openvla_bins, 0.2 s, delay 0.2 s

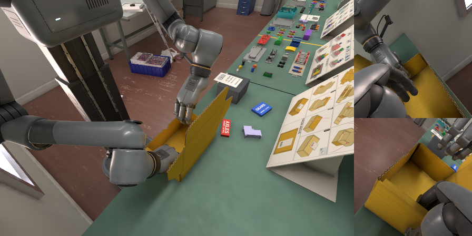R -38 165 554, 6 68 73, 62 -60 50, 6, tips 16 38 122, 25 60 124, 6 60 123, -14 61 120. L 39 -21 583, 13 63 77, 57 -68 46, 50, tips 17 -14 123, 27 -80 124, 6 -80 125, -16 -80 121. Base. Camera 1347, -6 -68 -73

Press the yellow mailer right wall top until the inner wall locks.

128 128 128 128 128 128 0 127 126 129 128 129 129 128 128 128 127 129 128 102 138 118 140 134 117 133 128 128 128 128 128 128 128 128 128 128 128 128 128 128 128
